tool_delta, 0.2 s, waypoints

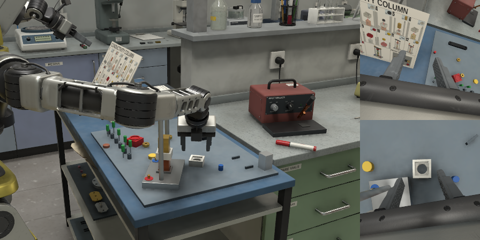R 50 524 1188, 1 89 46, 100 0 -3, 65. L -359 264 1582, 68 62 40, 51 1 -86, 54. Base. Camera 607, 0 34 94, 100 0 0

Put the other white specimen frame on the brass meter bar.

R503502510494500513500 L500500500
